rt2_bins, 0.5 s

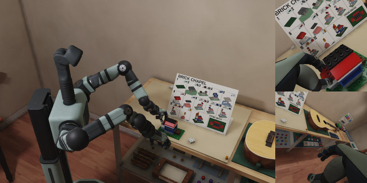R 513 -271 333, 0 0 -100, 100 8 -1, 45, tips 12 10 104, 19 68 105, 5 68 105, -8 34 55. L 583 200 77, 25 -17 -95, -53 -85 1, 26, tips 13 -19 104, 19 -58 105, 6 -58 105, -9 -36 47. Base. Camera 426 -1229 1335, -1 81 -58, 100 -1 -2

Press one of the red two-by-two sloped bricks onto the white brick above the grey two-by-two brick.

0 128 128 128 128 128 128 112 128 128 128 128 128 128 128 128 128 128 128 128 127 129 120 128 128 128 221 128 128 128 128 128 128 128 128 128 128 128 128 128 128 128
